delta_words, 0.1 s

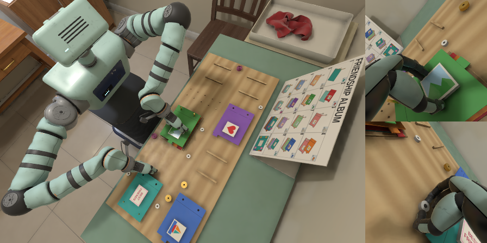R -246 765 75, 0 100 0, 94 0 -35, 7, tips 14 25 91, 15 53 91, 5 37 62. L -115 715 246, 0 100 0, -85 0 52, 52, tips 13 -8 105, 17 -72 105, 3 -72 105. Base. Camera 1551, -12 93 36, 99 13 0

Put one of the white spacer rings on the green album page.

R down 1 close 2t500500500i500498500m500500500 L down 9 tipaway 0 close 15t501495500i500502500m500502500 B500500500
